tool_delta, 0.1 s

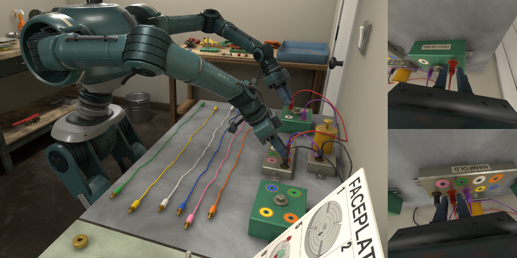R 252 428 738, 61 79 -8, 15 -1 99, 22. L 361 404 1073, 47 79 -40, 65 0 76, 22. Base. Camera 484, 0 44 90, 100 0 0

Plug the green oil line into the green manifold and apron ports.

R499500465500500500500 L500500468500500500500 B500500500
